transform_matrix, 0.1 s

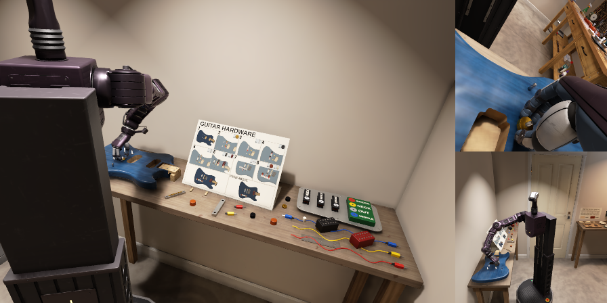R 467 -51 66, 0 0 -100, -69 72 0, 14, tips 13 25 105, 20 51 105, 5 52 105, -9 35 47, -18 35 43. Base. Camera -672 -279 657, 87 -21 -44, -20 -98 7
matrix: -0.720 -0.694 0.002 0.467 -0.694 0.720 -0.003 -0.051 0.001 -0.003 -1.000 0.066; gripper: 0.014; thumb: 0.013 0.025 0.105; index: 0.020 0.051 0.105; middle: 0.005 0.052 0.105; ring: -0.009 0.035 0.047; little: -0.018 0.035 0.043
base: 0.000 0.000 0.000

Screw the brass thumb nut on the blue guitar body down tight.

matrix: -0.885 -0.465 0.000 0.468 -0.465 0.885 -0.003 -0.049 0.002 -0.002 -1.000 0.066; gripper: 0.000; thumb: 0.013 0.036 0.102; index: 0.019 0.045 0.104; middle: 0.005 0.048 0.103
